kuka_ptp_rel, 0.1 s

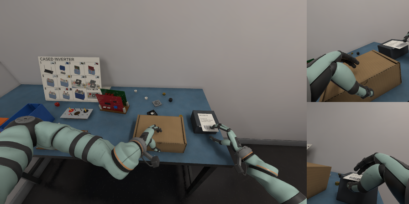R joints -1 50 -15 109 10 12 63, 476 -251 89, 55 70 -46, 72 -12 68, 31, tips 13 18 104, 18 62 106, 3 61 105. L joints 70 47 -84 135 30 -90 148, 408 -1 121, 22 -50 -84, -97 1 -26, 67, tips 13 1 104, 18 -79 105, 3 -79 106. Torso joints 239. Base. Camera 149 4 570, 74 5 -67, 5 -100 -1

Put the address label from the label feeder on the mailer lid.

R: PTP_REL {A1 1.04, A2 -0.07, A3 -0.53, A4 -1.06, A5 -0.01, A6 0.23, A7 0.06}
R: GRIP(30.7)
L: PTP_REL {A1 -0.03, A2 0.03, A3 -0.01, A4 -0.01, A5 -0.06, A6 0.06, A7 -0.02}
L: GRIP(67.5)
